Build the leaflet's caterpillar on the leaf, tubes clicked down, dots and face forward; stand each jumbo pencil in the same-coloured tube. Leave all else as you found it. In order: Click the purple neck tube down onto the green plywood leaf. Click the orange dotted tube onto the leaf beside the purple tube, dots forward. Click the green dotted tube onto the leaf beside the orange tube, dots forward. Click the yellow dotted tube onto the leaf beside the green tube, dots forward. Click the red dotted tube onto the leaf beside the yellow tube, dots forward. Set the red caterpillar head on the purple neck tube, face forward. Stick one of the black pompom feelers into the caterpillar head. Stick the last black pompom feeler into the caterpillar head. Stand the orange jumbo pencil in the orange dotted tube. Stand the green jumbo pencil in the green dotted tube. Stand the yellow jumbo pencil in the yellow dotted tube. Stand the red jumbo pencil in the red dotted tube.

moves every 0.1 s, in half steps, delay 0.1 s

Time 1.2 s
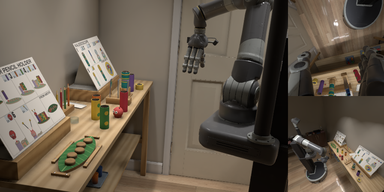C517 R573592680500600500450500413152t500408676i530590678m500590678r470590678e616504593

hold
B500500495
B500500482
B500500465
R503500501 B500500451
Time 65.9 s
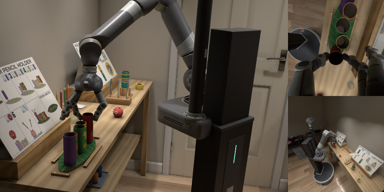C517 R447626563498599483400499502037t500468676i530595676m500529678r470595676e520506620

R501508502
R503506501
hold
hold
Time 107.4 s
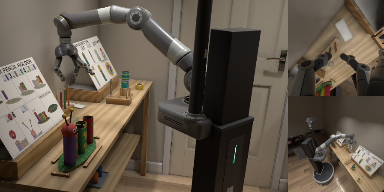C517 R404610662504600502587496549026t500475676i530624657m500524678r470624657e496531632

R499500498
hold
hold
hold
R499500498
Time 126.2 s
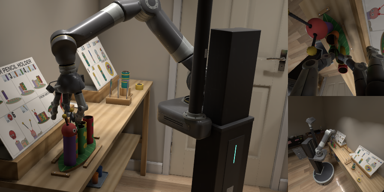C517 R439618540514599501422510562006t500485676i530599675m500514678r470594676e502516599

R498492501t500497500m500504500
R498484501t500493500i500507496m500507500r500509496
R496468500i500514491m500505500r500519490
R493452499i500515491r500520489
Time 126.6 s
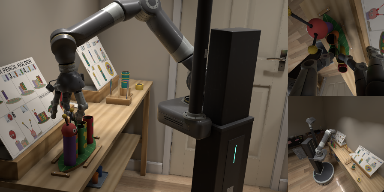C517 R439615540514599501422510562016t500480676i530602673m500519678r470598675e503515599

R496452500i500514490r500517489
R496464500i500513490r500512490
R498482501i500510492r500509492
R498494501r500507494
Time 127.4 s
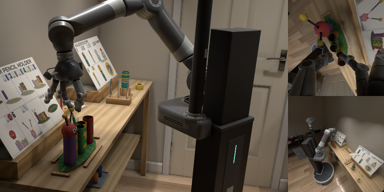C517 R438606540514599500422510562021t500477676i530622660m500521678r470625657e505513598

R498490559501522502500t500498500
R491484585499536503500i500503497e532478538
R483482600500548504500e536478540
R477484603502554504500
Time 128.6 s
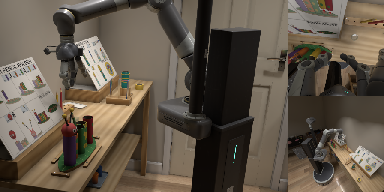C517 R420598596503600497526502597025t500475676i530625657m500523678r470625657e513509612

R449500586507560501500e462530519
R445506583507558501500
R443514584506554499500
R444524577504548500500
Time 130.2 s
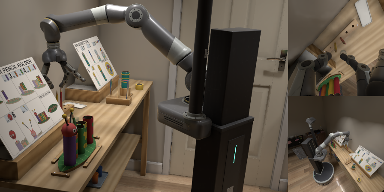C517 R398613629504600502585496553025t500475676i530625657m500523678r470625657e493528619

R501540502
R503534501
R503528501t500505500m500496500
R503520501m500495500
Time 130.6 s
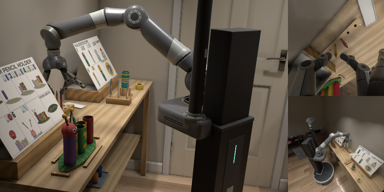C517 R398621629504600502585496553024t500475676i530625657m500523678r470625657e492529620

R501516502t500505500m500495500
R500510500t500505500m500495500
R500508500t500505500m500495500
Rt500505500m500495500
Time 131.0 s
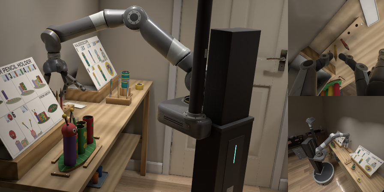C517 R398624629504600502585496553012t500481676i530625657m500517678r470625657e491530620

Rt500505500m500495500
Rt500505500m500495500
Rt500502499m500497499
Rt500504498i500496503m500492497r500497503
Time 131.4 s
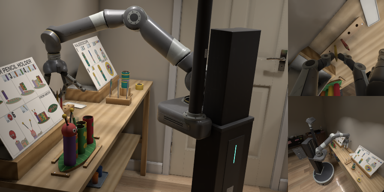C517 R398624629503600502585496553007t500484677i530625657m500514679r470625657e491530620

Rt500506496i500493506m500488494r500493506
Rt500507496i500493506r500493506
R500492500t500508497i500492506m500488495r500492506
R500482500i500492506r500492506
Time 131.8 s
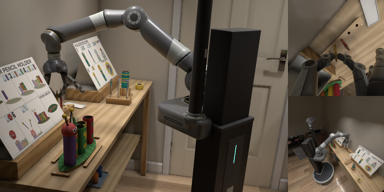C517 R398623629504600502585496553005t500484675i530617663m500512678r470618663e491530620

R500468500i500492506r500492506e507494505
R502456499i500492505r500492505
R505436493497498499500i500492505r500492505
R510422479496494496500i500492505r500492505
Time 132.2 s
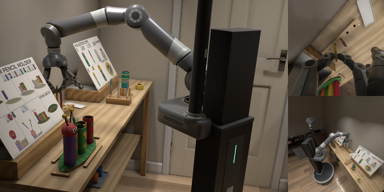C517 R399613628504600502584496553005t500485676i530607670m500513678r470607670e494527620

R523418455493490495500i500492505r500492505
R536428429489488492500i500492504
R545442411490488489500
R549460400490486489500
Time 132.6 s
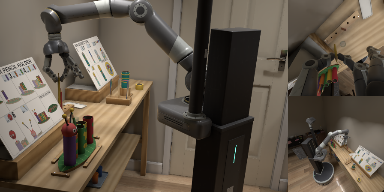C517 R406597614509600496580496560005t500485676i530598675m500513678r470600674e499521615

R551474396490486489500i500496501
R555480395490488489500
R555486395491490491500
R554492393494492492500e524478477
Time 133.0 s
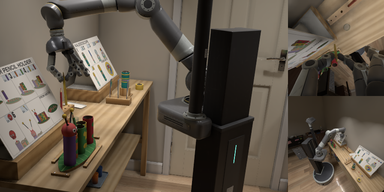C517 R418593591516598491573495568005t500485676i530594676m500513678r470600675e505514608

R554494393e526478476
R554496393498498496500
R553498400
R546502413
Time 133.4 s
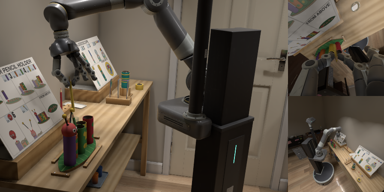C517 R430592568518598490572494569005t500485676i530594676m500513678r470600675e511509602

R534508434498500501500
R526512454
R515508477
hold
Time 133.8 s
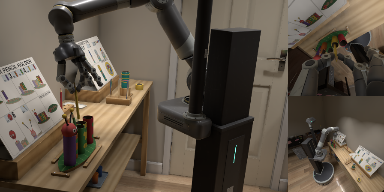C517 R436594557518598490572494569005t500485676i530594676m500513678r470600675e514507599

hold
R498500501
hold
hold
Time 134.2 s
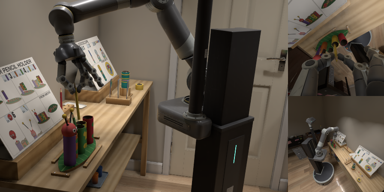C517 R436594557518598489572494569005t500485676i530594676m500513678r470600675e514507599

R500508500501500497500
R501518497502498495500
R500530496502498495500
R503538496
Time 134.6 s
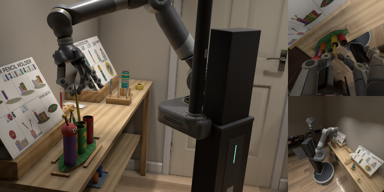C517 R436598556521597490571492570005t500485676i530594676m500513678r470600675e511509598

R507550496
R508560494
R506564495
R506560495
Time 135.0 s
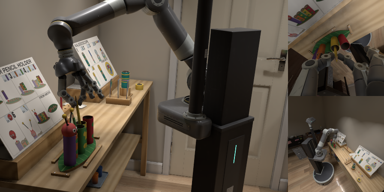C517 R437611555522597491571491570005t500485676i530594676m500513678r470600675e508511598

R505546497
R504530498
R502514499
hold
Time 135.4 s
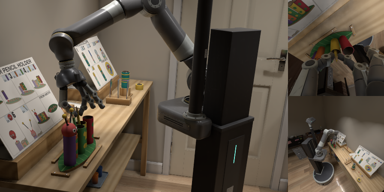C517 R438618555521597490571491570005t500485676i530594676m500513678r470600675e507512598

hold
R500500500t500506498m500491497
R500502500t500502499m500497499
Rt500499500m500501500
R500498500t500498500m500502500
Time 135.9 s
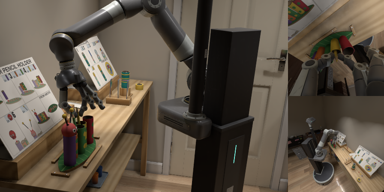C517 R438618555521597490571491570006t500485676i530594676m500513678r470600675e507512598

R500494500t500496500m500503500
R498486501t500495500m500504500e501498506
R493466504t500494500i500513493m500506500r500512493e505496506
R490452507t500495500i500522488r500518488e508494503
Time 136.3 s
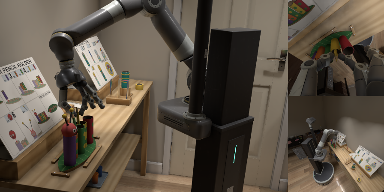C517 R438616555521597490571492570013t500481676i530594676m500517678r470600675e507511599

R491454504r500517488
R493464504i500514491r500510492
R496480502i500511492r500507494
Ri500509493r500506495
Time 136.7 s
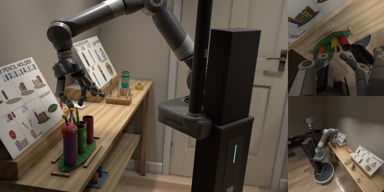C517 R436607556521597490571492570021t500477676i530616664m500521678r470614666e509510599

R500500500r500507495
Ri500502498r500505496
R498500505t500498500i500502498m500502500r500505496
R491496527501494502500r500506494
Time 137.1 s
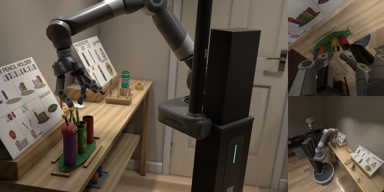C517 R436607556521597490571491570021t500477676i530622659m500521678r470619662e508510599

R482490554503488505500
R473486580505480506500
R467484596506474508500r500505496
R467484599507470510500r500505496
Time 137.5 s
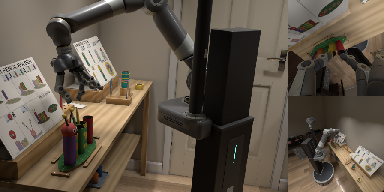C517 R431604570518598495562492578025t500475676i530622659m500523678r470619662e509510603

R467484601506466513500
R468486598507464514500r500503497
R467486599505464515500
R468488598505464515500
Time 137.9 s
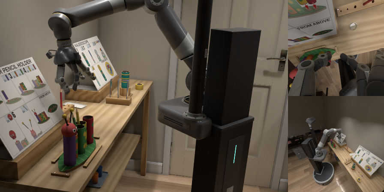C517 R423601592509600503540494591025t500475676i530622659m500523678r470624658e512509608

R468490598504464516500e516496537
R467492599504464516500e514500542
R466494602501466515500
R465500600500466513500
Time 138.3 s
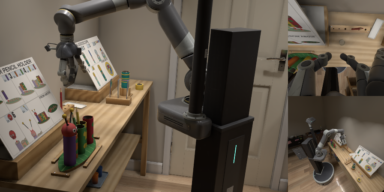C517 R415599614496600506514495599025t500475676i530622659m500523678r470624657e514509617

R464508598500468513500
R464524589500474513500
R467538577499478512500
R474544551497484508500i500503497
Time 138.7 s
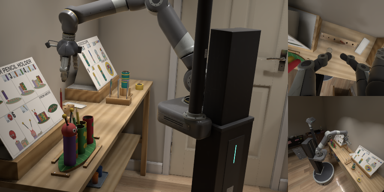C517 R407603635485599503491496599025t500475676i530622659m500523678r470625657e512513627

R483546524498492505500
R492528506
R498510501
hold
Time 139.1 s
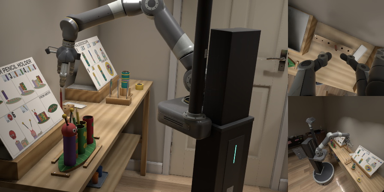C517 R403610640483598501485496599025t500475676i530622659m500523678r470625657e510516630

Ri500504496
hold
R497512499
R496528500
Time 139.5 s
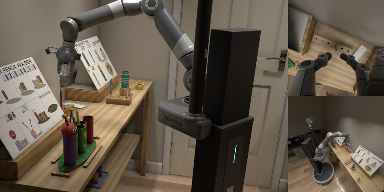C517 R403611640482598501485496599025t500475676i530622659m500523678r470625657e510516630

R493538499
R493538499
R494534501
R496528502t500504500i500502498m500495500
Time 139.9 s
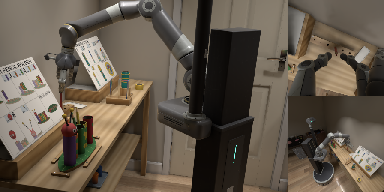C517 R401619640483598501485496599025t500475676i530622659m500523678r470625657e507519631

R498520501t500505500m500494500
R497516499m500494500
R497510499t500505500i500503497m500494499
R498508501t500505500m500494499
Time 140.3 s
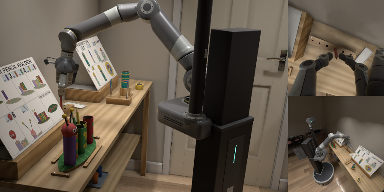C517 R401623640482598501485496599014t500479676i530621660m500517678r470625657e505521632

Rt500505500m500494500
Rt500505500m500495500
Rt500501499m500498499
Rt500503499i500502498m500494497r500497503
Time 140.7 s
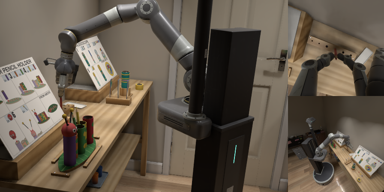C517 R401624640482598501485496599007t500483676i530620661m500513679r470625657e505521632

Rt500506497i500498501m500490495r500493506
Ri500494505m500489495
R500498500t500508497i500493505m500489495r500492506
R500492500i500495504m500489496r500492506
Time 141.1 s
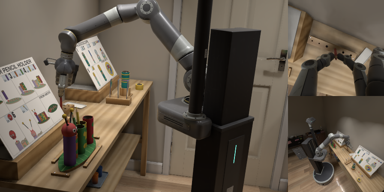C517 R401624640482598501485496599005t500484675i530614666m500512677r470618663e505521632

R500484500i500496503r500492506
R500472500i500494504r500492505
R502460499t500506498i500497502r500492505e511490499
R504444494r500492505e513486496
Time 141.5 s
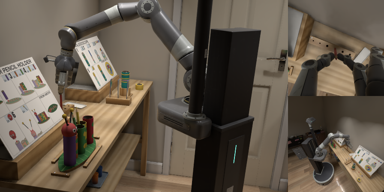C517 R401618640482598501485496599005t500484675i530607671m500512678r470608670e507519631

R507432488501500497500i500499501r500492505e516482488
R518424464500500496500r500492504
R529424441499500494500
R538436423498500492500i500500499
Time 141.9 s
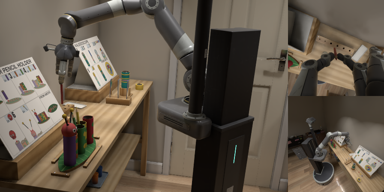C517 R405602633484599501485497599005t500484675i530607671m500512678r470598675e512513626

R543452412498500492500i500501499r500496501
R547466405498500492500i500500499
R550474402498500492500i500495503
R550482402497498490500
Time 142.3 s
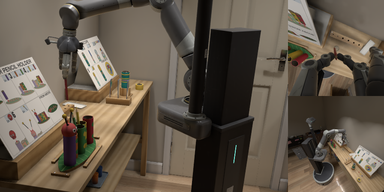C517 R415593612489599500486498599005t500484675i530606671m500512678r470594676e519506617

R550486402497498490500i500493504
R550488402497500490500i500496502
R550490399498500492500
R551492401496500493500
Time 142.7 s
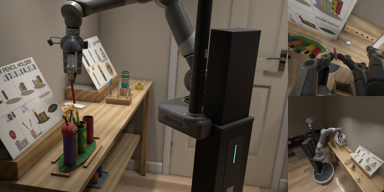C517 R427591590496600499485500599005t500484675i530599675m500512678r470594676e525502609

R550494402496500493500i500498500
R545498411499500494500
R543502421499498494500i500498501
R534506438i500497501e505496493
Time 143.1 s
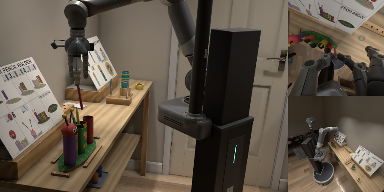C517 R437590570500600498485502599005t500484675i530597675m500512678r470594676e529500603

R525512456
R512510479
R505502493497500499500
hold
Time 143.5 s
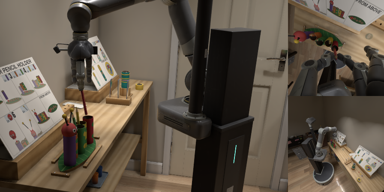C517 R441592564501600497485503599005t500484675i530594676m500512678r470594676e529499603

R499500503
hold
hold
R502508499504500500500
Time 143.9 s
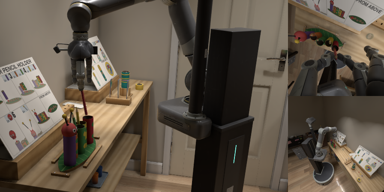C517 R441592564501600497485503599005t500484675i530594676m500512678r470594676e529499603

R504518498509498500500
R504530496507498501500
R506540499
R509556500
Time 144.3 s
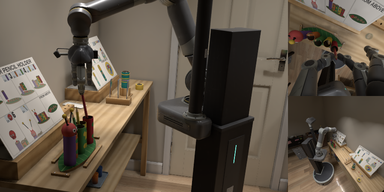C517 R442598564500600501484499599005t500484675i530594676m500512678r470594676e527500602

R508566498
R508570498
R509564500
R507550501
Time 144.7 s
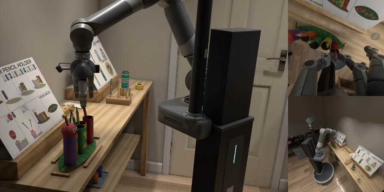C517 R443613564501600501484499599005t500484675i530594676m500512678r470594676e523502603

R504534500
R502516499
hold
hold
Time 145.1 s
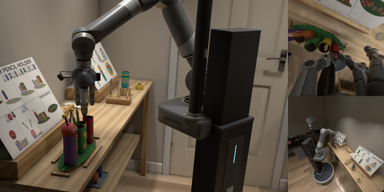C517 R444618564500600501484499599005t500484675i530594676m500512678r470594676e521503603

R502500499t500505498m500492496
Rt500502500m500497499
Rt500499500m500501500
Rt500498500m500502500
R500494500t500496500m500503500
